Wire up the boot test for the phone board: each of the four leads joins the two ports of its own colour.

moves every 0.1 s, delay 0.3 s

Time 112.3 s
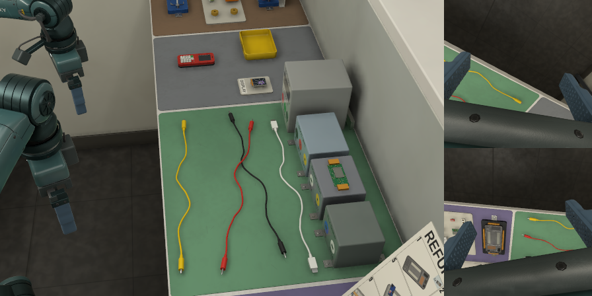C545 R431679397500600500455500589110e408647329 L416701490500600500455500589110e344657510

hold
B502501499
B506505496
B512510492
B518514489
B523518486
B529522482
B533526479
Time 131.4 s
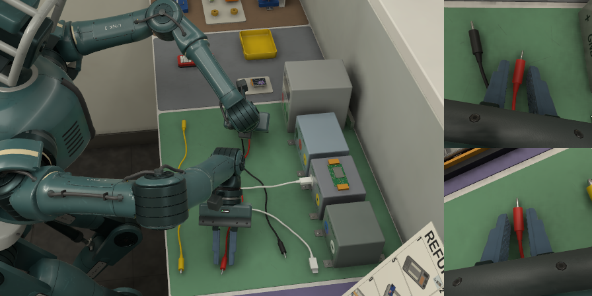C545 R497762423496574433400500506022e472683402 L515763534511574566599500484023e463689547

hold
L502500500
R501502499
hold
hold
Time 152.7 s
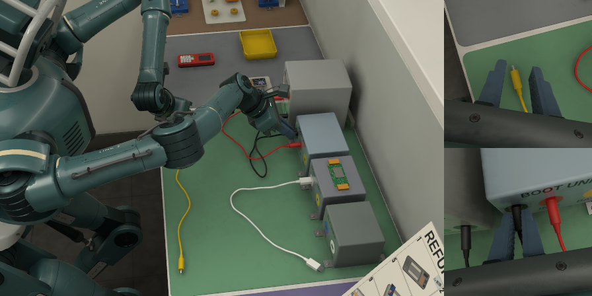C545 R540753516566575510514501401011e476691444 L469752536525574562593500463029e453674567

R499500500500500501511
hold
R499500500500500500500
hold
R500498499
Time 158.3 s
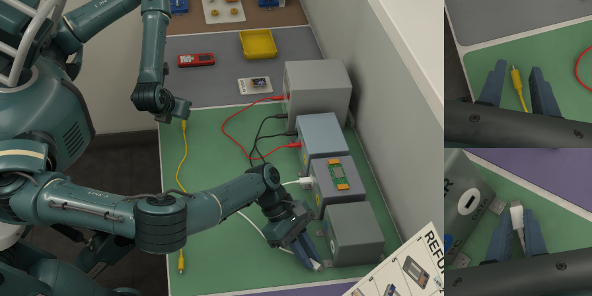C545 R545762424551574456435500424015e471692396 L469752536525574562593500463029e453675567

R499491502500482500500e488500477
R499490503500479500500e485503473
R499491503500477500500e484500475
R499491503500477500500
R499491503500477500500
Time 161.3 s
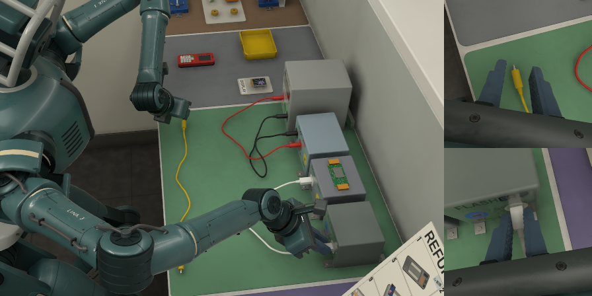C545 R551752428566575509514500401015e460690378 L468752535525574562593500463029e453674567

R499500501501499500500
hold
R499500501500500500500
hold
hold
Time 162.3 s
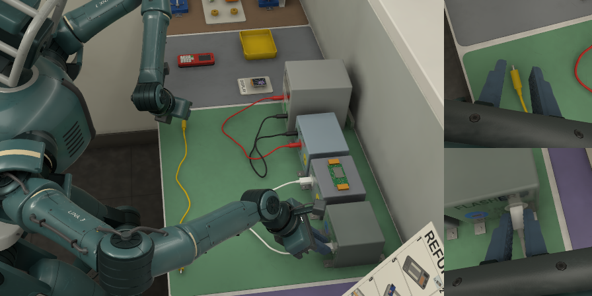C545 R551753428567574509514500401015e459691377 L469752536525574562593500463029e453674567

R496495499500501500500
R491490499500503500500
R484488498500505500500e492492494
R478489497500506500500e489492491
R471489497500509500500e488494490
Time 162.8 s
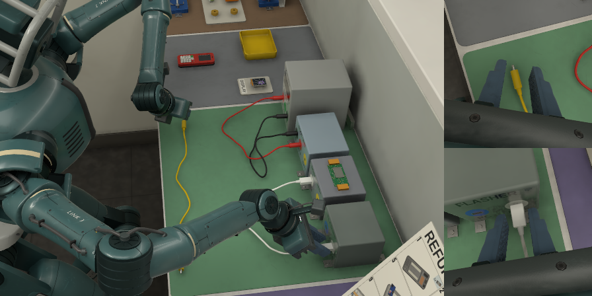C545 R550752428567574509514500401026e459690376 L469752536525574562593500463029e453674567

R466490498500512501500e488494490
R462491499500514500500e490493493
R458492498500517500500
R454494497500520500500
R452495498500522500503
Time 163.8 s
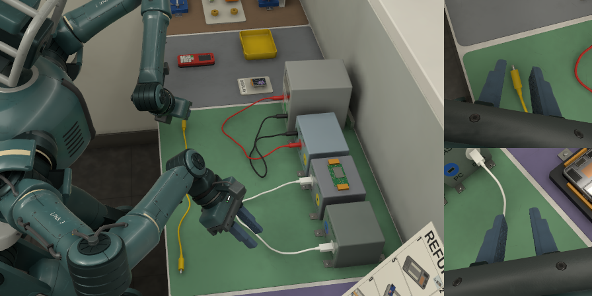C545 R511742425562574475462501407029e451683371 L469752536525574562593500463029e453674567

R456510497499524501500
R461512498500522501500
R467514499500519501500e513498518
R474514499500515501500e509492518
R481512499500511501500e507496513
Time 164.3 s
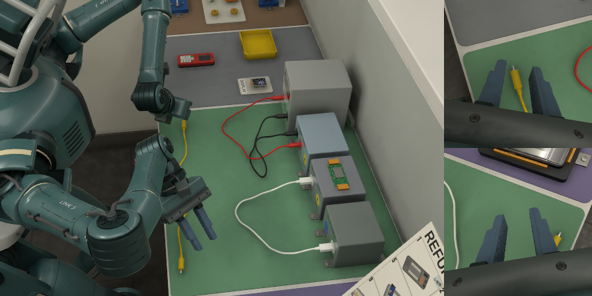C545 R485745423544574449424500435029e459681380 L469752536525574562593500463029e453674567

R490507499500506501500
R497503500
hold
R500500500
hold
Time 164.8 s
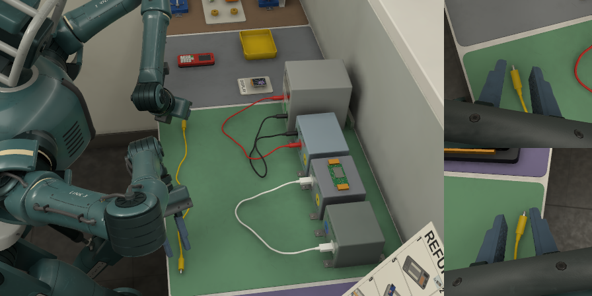C545 R473751422530574440410500456029e463680387 L469752536525574562593500463029e453674567

R501503500 L501503500
R501507500 L502507499
R502513500 L503513499
R503517500 L503517498
R503519501 L503518498
R502517500 L502517499
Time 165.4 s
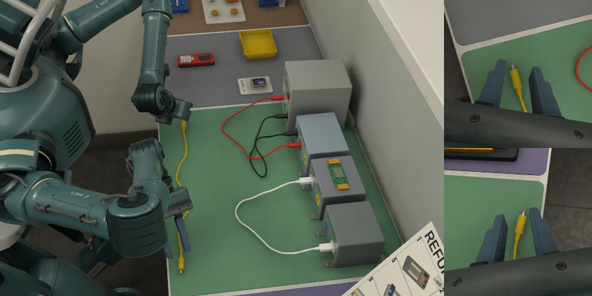C545 R473753422529574440410500456029e464681388 L469754535525574562593500463029e454675566

R500513500 L501513500
R500509500 L500509500
hold
R500502500500500500471 L500502500499500501470
hold
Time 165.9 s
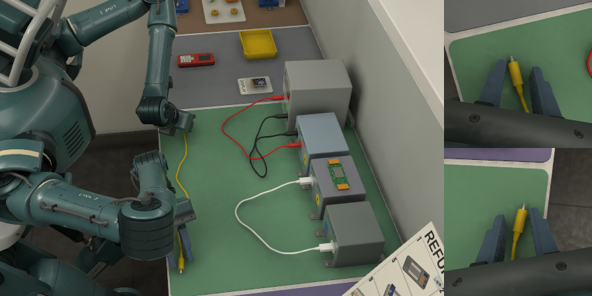C545 R474762423529574440410499456029e467686390 L470763535525574562593500463029e457681564

L501502499
hold
hold
hold
hold
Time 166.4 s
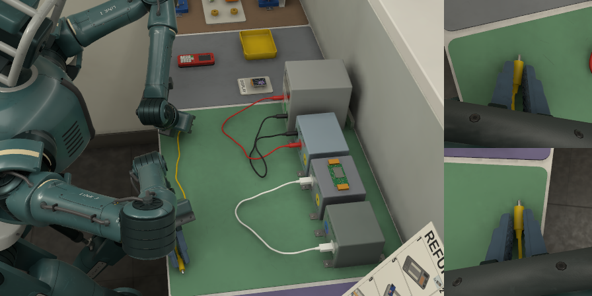C545 R474762423529574439410499456012e467687390 L470763535524574562593501463011e457682564

hold
R503497501501496500500 L503497498499503499500
R506492502501493500500 L506492496499506499500
R510488505500491500500 L509487494500508500500
R514487508500488500500 L514485490501510500500
R521488511500485500500e495487500 L521485486500512500500
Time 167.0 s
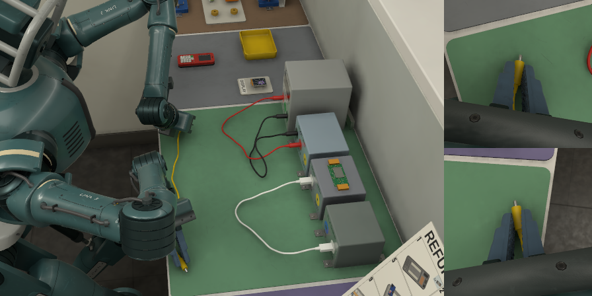C545 R475761423532574441412500452011e467686390 L471762534527574561592500460010e457681564

R527489514500484499500 L526485482500515500500
R532490518500482499500 L531487479500517500500
R536491520500480500500 L535488476500517500500e499492491
R539492522500479500500 L538488474500518499500
R541492523500478500500 L540488472500519499500
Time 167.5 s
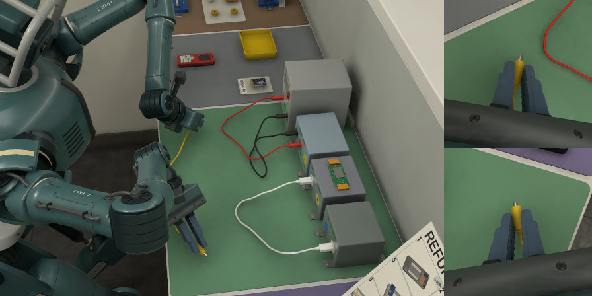C545 R486755429546574451427500431011e465681389 L482754527540575554580500440010e455676563

R543493524500477500500e499497500 L541490471500519500500
R543495524500478499500e500497501 L542492471500519500500
R542496524501479499500e501500501 L542494472499519500500
R541497524501479500500e502503501 L541496472499518500500
R540499523500480500500e504504503 L539500473500517499500
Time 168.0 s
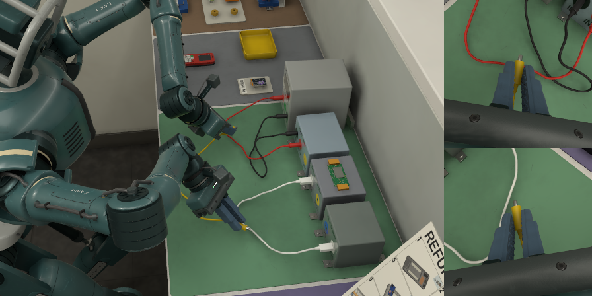C545 R508751442561574473461499408011e464679389 L504748512556574537555501416010e456674558

R537502521500481500500e506506506 L536504475500516499500
R533504520500483500500 L533509479499514500500
R528506517500486500500 L529512482499512500500
R522508514500489500500 L523514485500509500500
R517508510501492500500 L517515489500506500500
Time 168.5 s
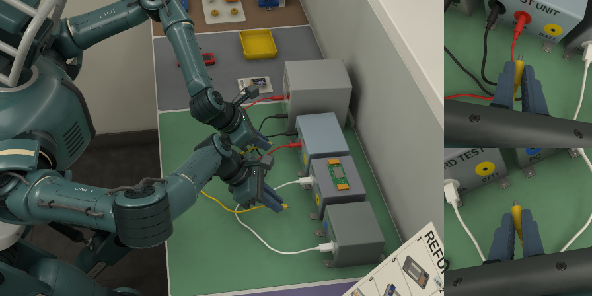C545 R530750454567574498497500400011e466680391 L525748498565574518526501403010e459679552

R509505505501495500500 L509510494499504500500
hold
hold
hold
R502500500 L503500500
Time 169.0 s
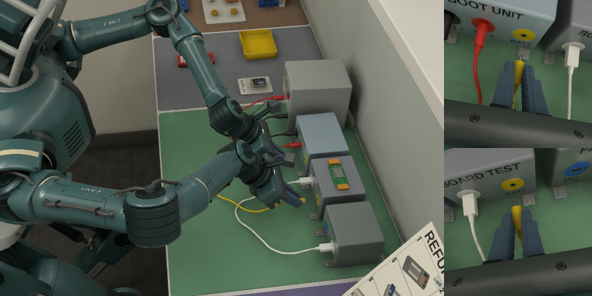C545 R539753460566574509513500401011e469684394 L535754492566574508513500401010e462686548

R505500501 L506500501500499500500
R509500501 L510501501
R511500501500500499500 L514502501500499499500
R511500501 L513501501
R509501500 L510500502
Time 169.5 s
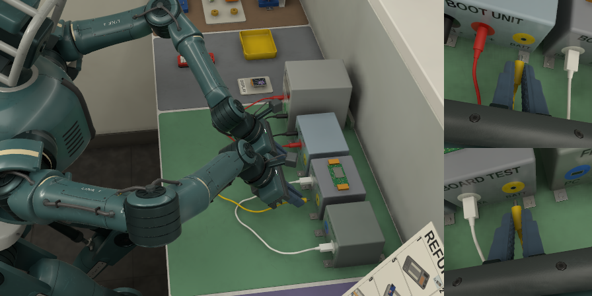C545 R541753460566574509513500401011e469684395 L537754493566575509513500401010e462687548

R508500500e501498505 L508499502
R508499500500500499500 L508499502500500499500
R510497499500500498500 L510498504500500498500
R512496499500500497500 L513497506
R512496498500501497500 L514496507501499497500
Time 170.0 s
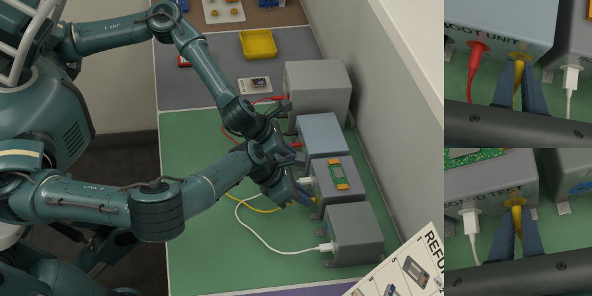C545 R545753460567574509513500401011e470685397 L542754493566574509514500401010e463690545

R512496498 L515496507501499496500
R512496498 L514496507
L511496506
R507497499500501497500 L507497504500499497500
R503499499500501498500 L503498502500499498500
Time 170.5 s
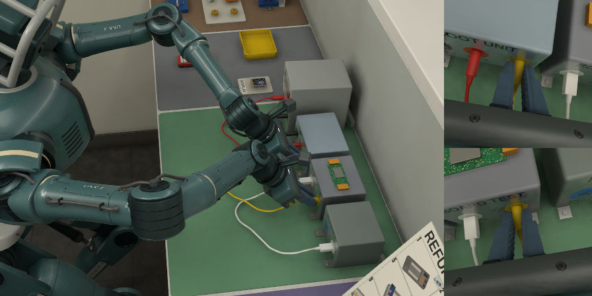C545 R547753461566574509514500401011e471685398 L544754494566575508513500401010e463691545

R501499499 L501499501501499499500e499494497
R499500500500501499500 L499500500e499496498
R499500500 Le500499499
R499500500500500500500
hold
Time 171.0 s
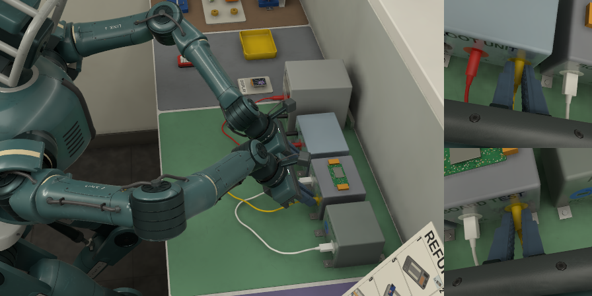C545 R547753461567574509513500401011e471685398 L544754494566574509513500401010e463690545

hold
hold
R499500500500500500511 L499500500500500500511
hold
hold
hold
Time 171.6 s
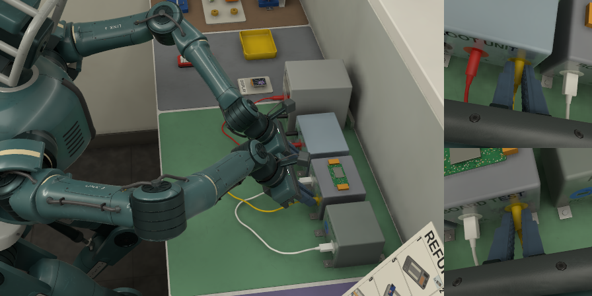C545 R547753461567574509513500401011e471685398 L544754494567574509514500401010e463690544

R499499499 L499499500
R496494499 L495494500
R492488500 L490489499
R488484499 L486484499
R484482497 L483482500
R481480495 L480479501
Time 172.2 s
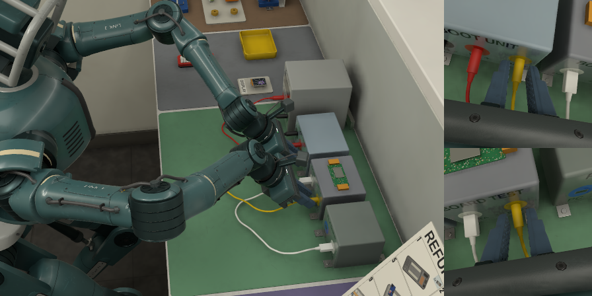C545 R546752460567574509513500401022e470684397 L543753494567574509514500401021e463689545

R480479494500500500519e487485488 L478478501500500500519
R479479493 L478477501
R479479493 L479478501
R480480494 L480479501
R482483494 L481481501e492483506
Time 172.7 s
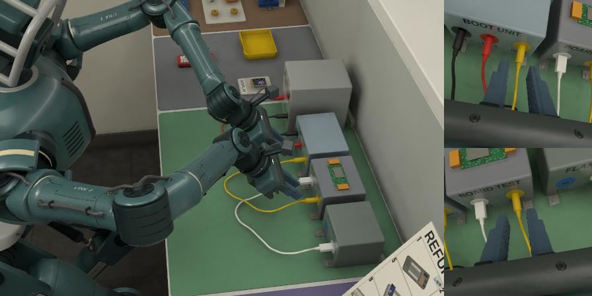C545 R537742458567573509513500401027e465678391 L533743494567574509514500401027e460680550

R485486495 L485484501e492485504
R489489496 L489488501
R494495498 L494494501
hold
hold
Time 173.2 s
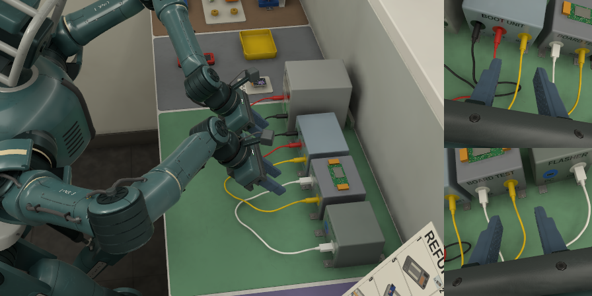C545 R526732455567573509513500401041e458673384 L523732494567574509514499401040e455671555

hold
R500500500
hold
hold
hold
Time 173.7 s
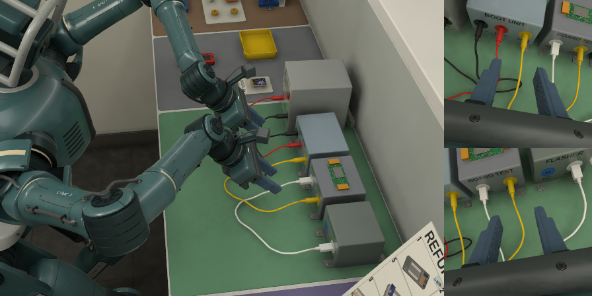C545 R525730454567574509513500401041e457673383 L521730494567574509514500401040e454670555

hold
hold
hold
hold
hold
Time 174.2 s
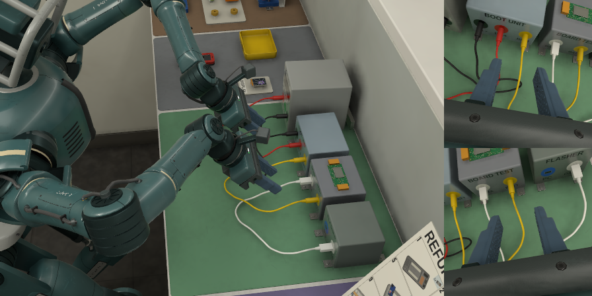C545 R525730454567574509513500401041e457673383 L521730494567574509514500401040e454670555

done
